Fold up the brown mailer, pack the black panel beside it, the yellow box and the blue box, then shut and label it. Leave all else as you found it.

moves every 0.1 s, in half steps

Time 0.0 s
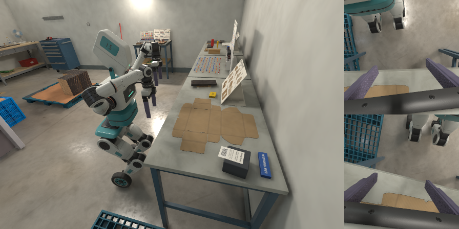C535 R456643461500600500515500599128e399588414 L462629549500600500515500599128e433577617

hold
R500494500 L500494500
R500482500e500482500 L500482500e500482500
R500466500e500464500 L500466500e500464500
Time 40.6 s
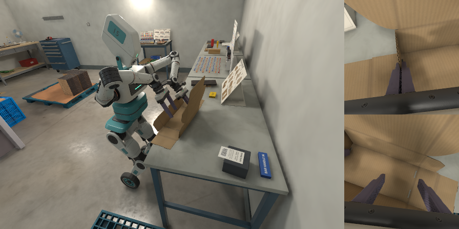C535 R490653469544589488473501404088e423567417 L529676518558576469452500412002e497597609

R418490467506510520500
R410512465508512527500
R403524462510512528500e447518457
R399526461510512528500e440524457
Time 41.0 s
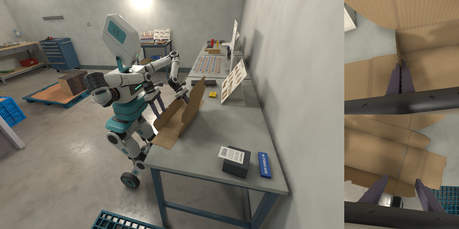C535 R469653462528596491465502406074e410569407 L529676518558576469452500412002e497597609

R399526463509514530500e443532456
R411526468508512527500e451534461
R429528473508510523500e462530473
R459546480504506515500
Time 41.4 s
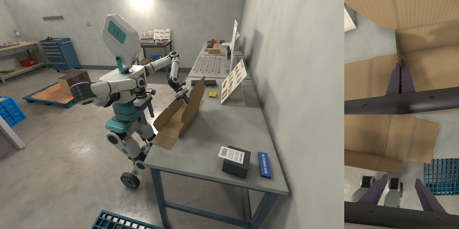C535 R449658455510599496457501410074e399576399 L529676518558576469452500412002e496597609

R487566485501502507500
R502578490
R513572490
R530530480e516532489
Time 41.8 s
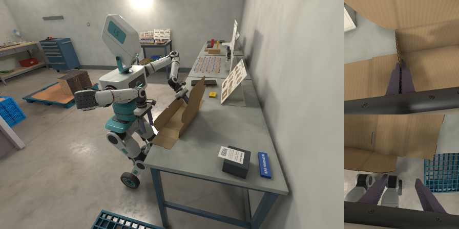C535 R448673452506600497456500410074e403583396 L529676518558576469452500412002e497597609

R546486470
R552466470
R560464478
R564468497
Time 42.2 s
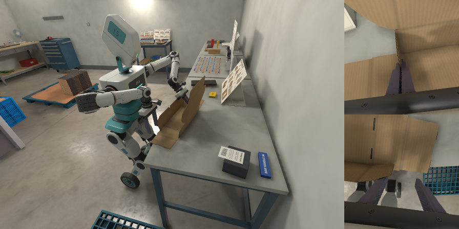C535 R458668447507600497456500410074e404584396 L529676518558576469453500412002e496598609

R563472516
R559480534
R552488546
R534498558e552476540
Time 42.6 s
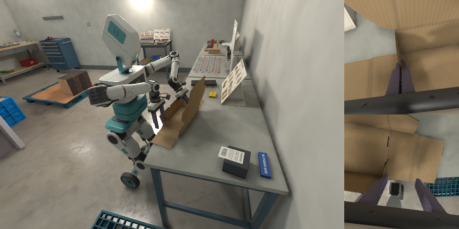C535 R470663453506600497456500410074e416580403 L529676518558576469453500412002e496598609

R516506564
R503516564
R491526557
R486528542
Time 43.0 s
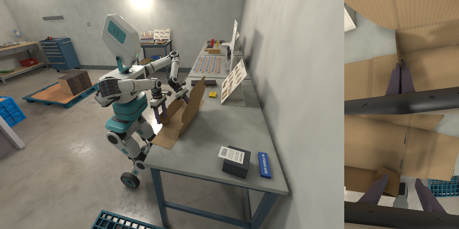C535 R470665467507600496456500410074e425576411 L529676518558576469453500412002e497597608

R488526528
R494516515
R498502504
R496462494
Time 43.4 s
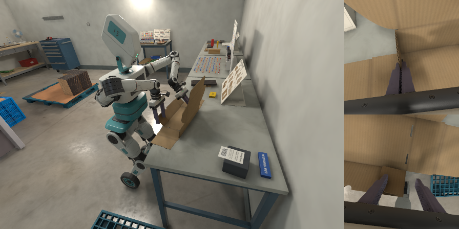C535 R468668471507600497456500410074e428576412 L529676518558576469453500412002e497597609

R491424490
R491420490
R495436491e468478497
R499466493e482484501
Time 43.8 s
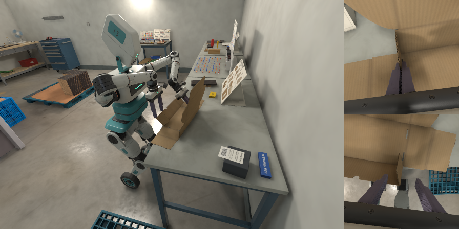C535 R466652469507600497456500410074e419571410 L529676518558576469452500412002e497597609

R502492496
hold
hold
hold
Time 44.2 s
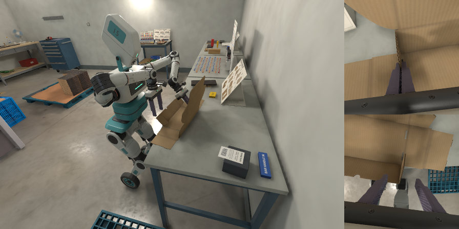C535 R465650469507600497456500410074e418570410 L529676518558576469452500412002e497597608

hold
R509504500
hold
R507504499
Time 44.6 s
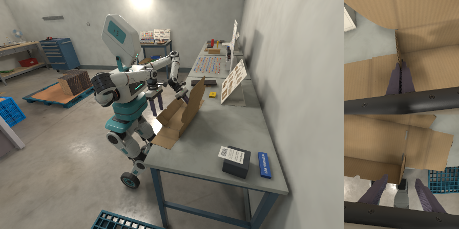C535 R466651469507600497456500410074e419571411 L529676518558576469452500412002e497597608

hold
hold
R532508470518500493460
R562514442538502484460
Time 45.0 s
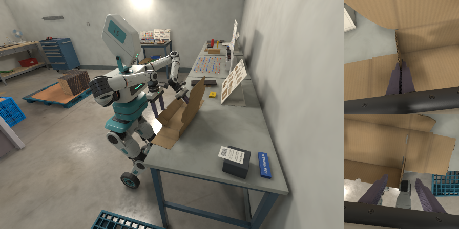C535 R470651465511599506456511411074e416574406 L529676518558576469452500412002e497597608

R570516428544502480460
R569514432543500477460
R569512432543502477460
R569512432542502479466
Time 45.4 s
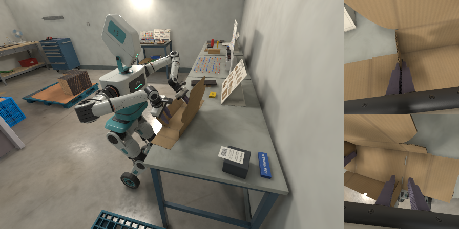C535 R485654449527588539460547421033e401594391 L529676518558576469452500412002e497597609

R565510436542502479500
R563506440540502478500
R566506444526502485500e508528497
R567506451509500493500e539506506
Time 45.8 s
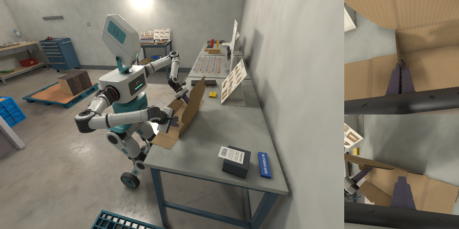C535 R499655436538572558467569436000e398605388 L529676518558576469452500412002e497597609

R561506465e546502509
R547510477500500500500e542500509
R533522490
R520538498
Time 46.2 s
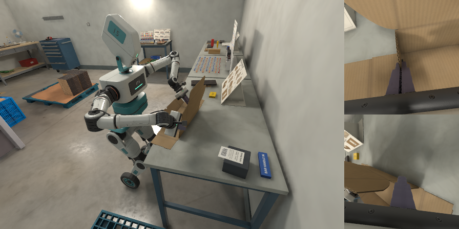C535 R507658432538572559468570436000e407606390 L529676518558576469452500412002e497597608

R515552506
R509556510498502499500
R485536515494510493500
R462510518489518486500
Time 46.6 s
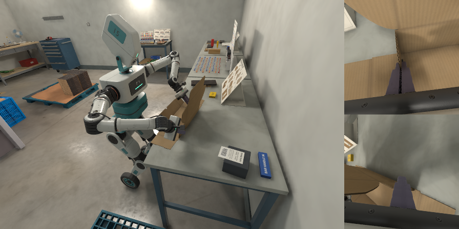C535 R505667435544572554467569435000e405609389 L529676518558576469452500412002e497597609

R455496524479522482500
R460496531471524485500
R469496541467520490500
R477496549464516493500
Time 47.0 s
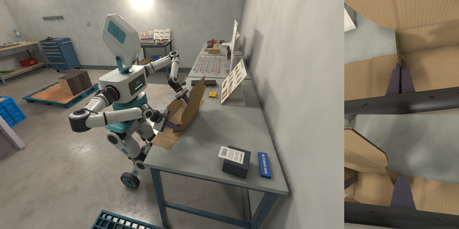C535 R496665442559576529463557427000e391604388 L530676518558576469452500412002e497597609

R490498552466512498500e553446519
R505498554468508504500
R518502554468506508500
R528504551467504510500
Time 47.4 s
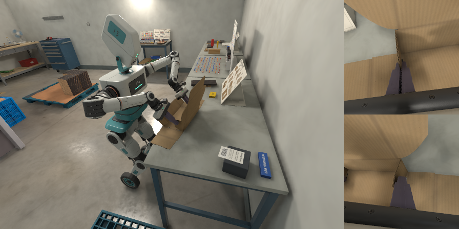C535 R497664454558581504457535417000e409591394 L530676518558576469452500412002e497597609

R540504544470502509500
R550506535473502508500e597460577
R554508521482500505500e570476561
R552508510492500503500
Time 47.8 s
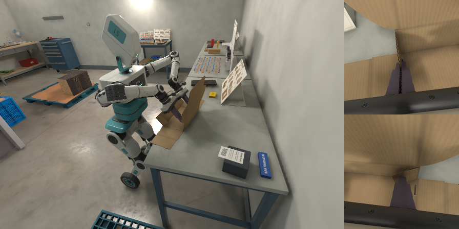C535 R507665461554583489455518413000e430583410 L530676518558576469452500412002e497597608

R539508501497500501500
R522502499
R499476497
R477448499
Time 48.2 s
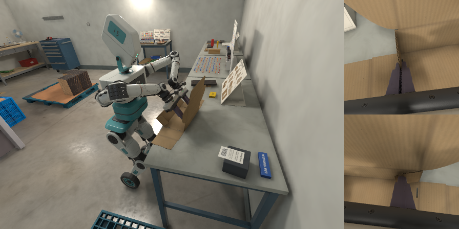C535 R509661461554583488455517413000e432582412 L530676518558576469453500412002e497597608

R467438501
R469442502 L496542505
R482466501
R496492498
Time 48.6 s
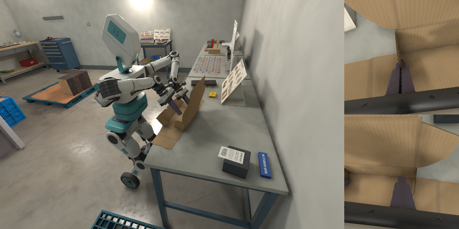C535 R503651461554583489455518413000e425577410 L530676518558576469453500412002e497597608

Re497492503
hold
hold
hold
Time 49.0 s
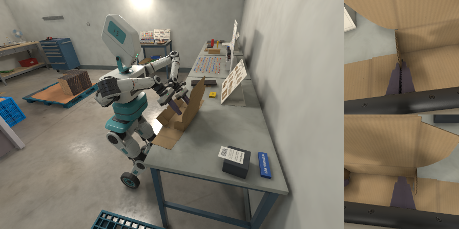C535 R503651461554583489455518413000e424576410 L530676518558576469453500412002e497597608

hold
R488504503491476505540
R472506510483454510540
R465506511481448514540
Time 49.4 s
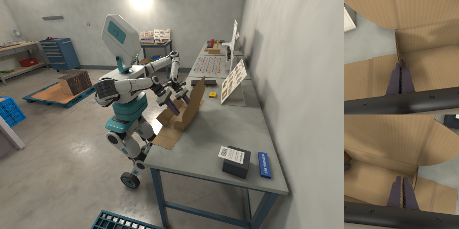C535 R498651463552585493475508403017e422576408 L530676518558576469453500412002e497597608

R465506511481446514540
R466506509481446514540
R466508509481446514540e481502489
R466508509481446514540e484500491
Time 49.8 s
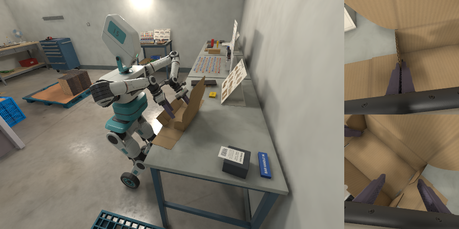C535 R489652465545589501517493402097e417578405 L530676518558576469453500412002e497597608

R464506508481446514536
R464506508481448514500
R465508506482448512500
R465508506482446512500
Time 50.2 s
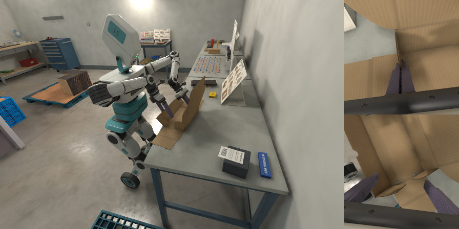C535 R480653467536593504555482419122e415579403 L530676518558576469453500412002e497597608

R465506506479446513500
R469506506479446513500e506494507
R474508504481450514500e508494508
R478518501487464510500e509502504
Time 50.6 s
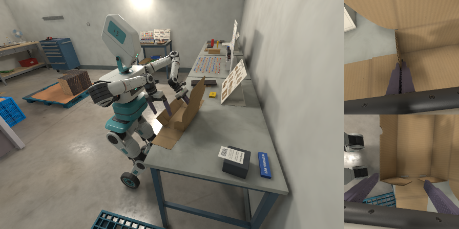C535 R472654468526596502583478449122e416578403 L530676518558576469453500412002e497597608

R484530502493478506500e509508500
R494546499497490503500e513514499
R506552496e517518501
R524530491
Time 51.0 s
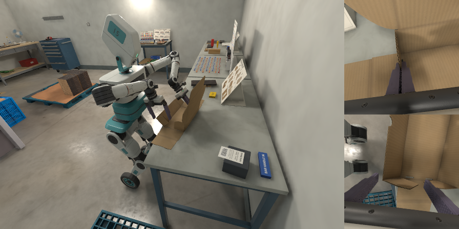C535 R471663468524597501587479456122e419581403 L530676518558576469453500412002e497597608

R538504484
R541492481
R544490480500500500500
R544490480
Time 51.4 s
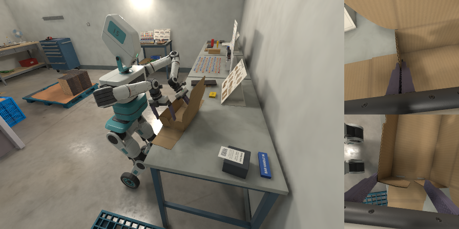C535 R480661464524597502587479456122e420583403 L530676518558576469453500412002e497597608

R541492481
R535496485
R529502489
R521512492
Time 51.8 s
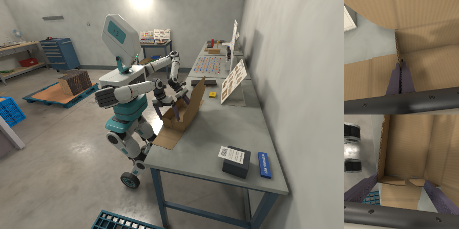C535 R485661461524597502588480456123e421584403 L530676518558576470454500411002e497597608

R518520495
R512526497
R507536499e507504503
R503544499
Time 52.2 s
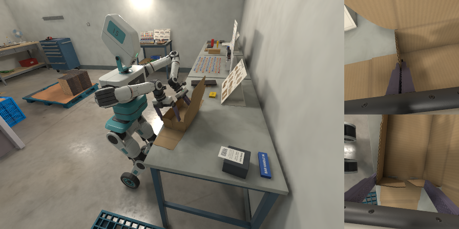C535 R486662461528596500586475456123e422584403 L530676518558576470454500411002e497597607

R498552499
hold
R497548497
hold
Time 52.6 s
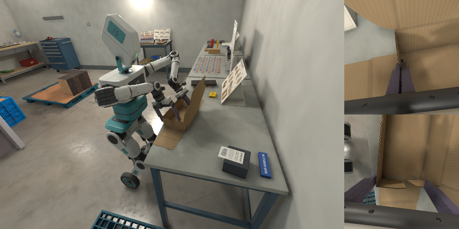C535 R487663461532595498585470457123e422584403 L530676518558576470454500411002e497597607

hold
R492548499506500520476 L496536505505504509540
R488552502 L497530503503504508540
R483554504 L497524501504502506540
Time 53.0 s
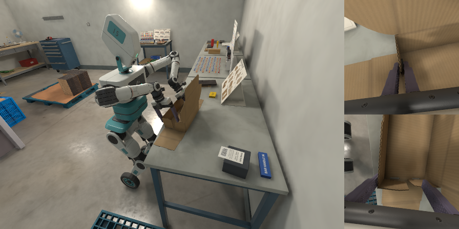C535 R486664461532595497585470457102e422584404 L529676518557576469453499412025e497597608

R488544503510500517500 L499520502503502503540
R478546506 L508514508501498503538
L504508500499500502500
L503500497
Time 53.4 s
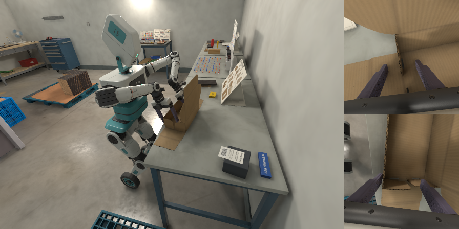C535 R486665461533595498585470457101e422584403 L529676518557576470454500411074e497597608

L503488499500498500500
L495468502
L487452505502500501500e484468511
L480444511506498511500e479454508
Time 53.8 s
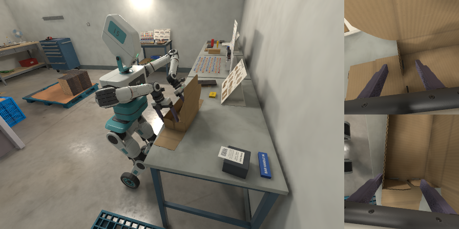C535 R486665461533595498585470457101e422584403 L527668520557577471455500411074e495594610

L473444517512494523500
L468452530514496528500
L465462546517498531500
L463472565518498534500
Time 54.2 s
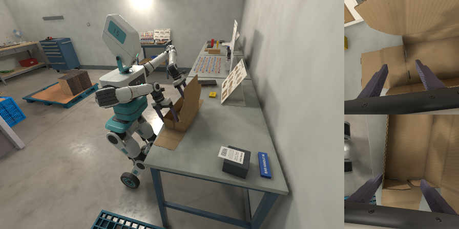C535 R486665461533595498585470457101e422584403 L519657528540590481457500410074e489586614

L462480577517500536500
L463484586515500535500
L464484589516502533500
L464484583517502531500e474508535
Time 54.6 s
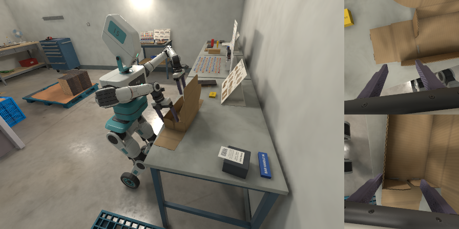C535 R486665461533595498585470457101e422584403 L510652547516598491456500410074e483588625

L470486570514500528500
L484492541510500517500
L498500514
hold
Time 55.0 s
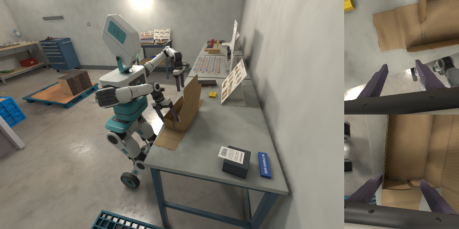C535 R486665461533595498585470457101e422584403 L507650555506600496456500410074e480589628

hold
R486542503508500521494 L499540497502498501500
R487542501 L495576496500496500500
L502582494500496500500
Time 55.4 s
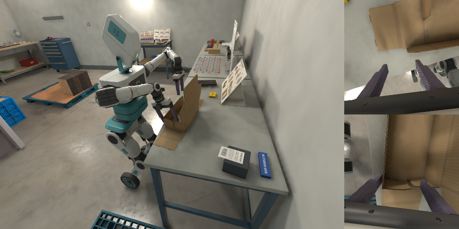C535 R486665461532595498585470457101e422584403 L506661555506600497458500409074e481592628

L515568491
R486544503 L538540484e518496477
L559514473
L564502462
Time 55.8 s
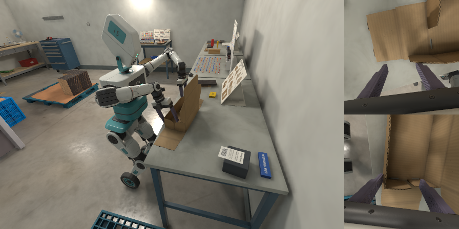C535 R486665461532595498585470457097e422584403 L515668550506600497458500409074e485592624

L556502452
L542500440
L523500432
R484544502509500519500 L502500429
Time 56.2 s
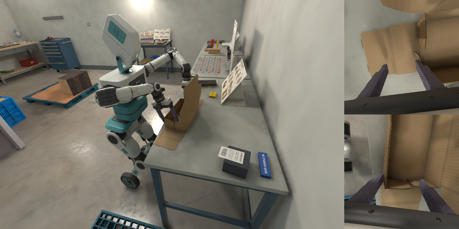C535 R486665461532595498585470457097e422584403 L521668537506600498458500409074e493590611

L484502432
L466502444e509482458
L452504455
L451504472
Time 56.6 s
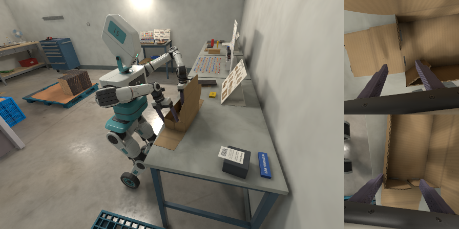C535 R486665461532595498585470457097e422584403 L512668526507600497458501409074e496586601

L457502488
L476502496
L494498498
L516466498
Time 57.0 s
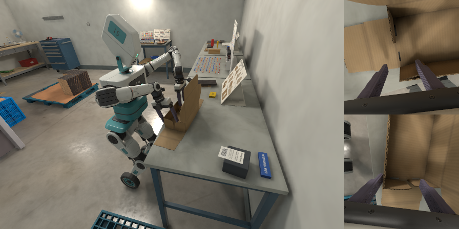C535 R486665461532595498585470457097e422584403 L508666526507600497458500409074e495585600

L536434498
L542428499
L533442499
L520468498
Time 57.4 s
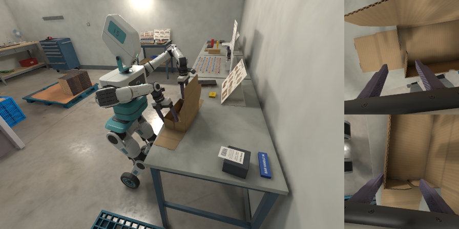C535 R486665461532595498585470458097e422584403 L515652526507600497458500409074e494582600

L509492500
L505502498
hold
hold
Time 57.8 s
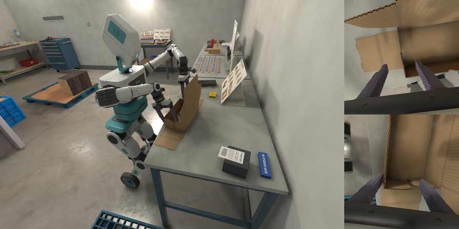C535 R486665461532595498585470458097e422584403 L516651526507600497458500409074e494581600

hold
hold
R486542503 L526504540501500503460e491506531
R483542504 L547504582502500505460e483516558
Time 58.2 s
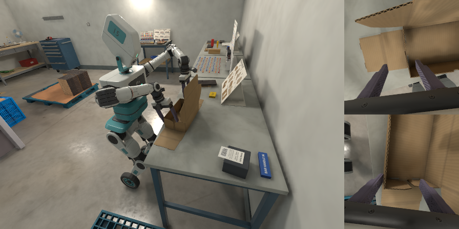C535 R486665461532595498585470457097e422584403 L519651532506600498458500409074e493582603

L554504597502500505460
L553504595502498505500
L553508595504498506500
L552516590504500506460
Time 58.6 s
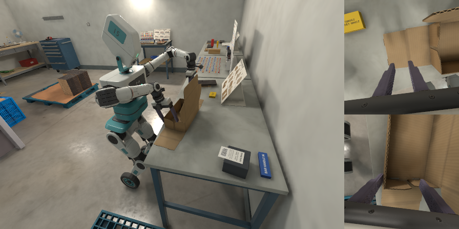C535 R486665461532595498585470457097e422584403 L530652554501600498458499409034e489588616

L549540578505500504465
L543566562e495526522
L534582541e501526513
L525586522e506528507
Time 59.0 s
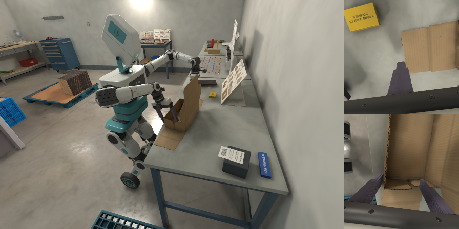C535 R486665461532595498585470457097e422584403 L538667566499600500458500409000e488594621

L516570509
L508548501
L503536497
L502532496
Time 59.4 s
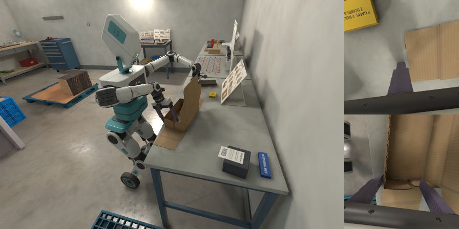C535 R486665461532595498585470457097e422584403 L539677567500600500458500409000e490598621

L502522496
L502512496
L500504489
L496504483
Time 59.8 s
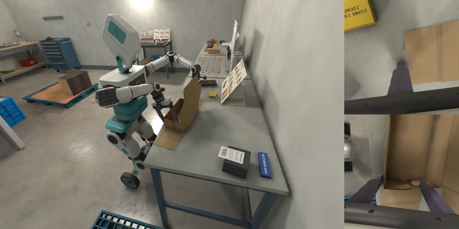C535 R486665461532595498585470457097e422584403 L539679566500600500459500409000e490599621

L495504482
L497502486
L500496491
L498486490
